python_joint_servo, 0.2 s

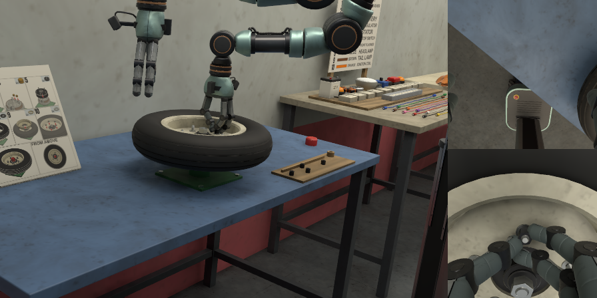R joints 13 10 72 10 -85 -147, 485 -313 135, 0 0 -100, -81 58 0, 0, tips 0 -8 145, 12 13 147, -12 -3 142. L joints 49 -15 46 -10 -96 101, 637 90 314, 0 0 -100, 0 -100 0, 126, tips 0 75 145, 12 -74 147, -12 -74 147. Torso joints 939. Base. Camera 506 1303 528, -3 -96 -27, -100 1 9
right.servo_j([0.227, 0.170, 1.255, 0.169, -1.481, -2.572])
right.gripper.move(0.000)
right.move_thumb(0.000, -0.008, 0.145)
right.move_index(0.012, 0.013, 0.147)
right.move_middle(-0.012, -0.003, 0.142)
left.servo_j([0.859, -0.264, 0.796, -0.173, -1.670, 1.756])
left.gripper.move(0.126)
left.move_thumb(0.000, 0.075, 0.145)
left.move_index(0.012, -0.074, 0.147)
left.move_middle(-0.012, -0.074, 0.147)
torso.move(0.939)
base.move(0.000, 0.000, 0.000)

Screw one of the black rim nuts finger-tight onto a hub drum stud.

right.servo_j([0.232, 0.173, 1.250, 0.173, -1.482, -2.391])
right.move_thumb(0.000, 0.011, 0.134)
right.move_index(0.012, -0.013, 0.134)
right.move_middle(-0.012, -0.011, 0.138)
left.servo_j([0.860, -0.264, 0.794, -0.173, -1.669, 1.757])
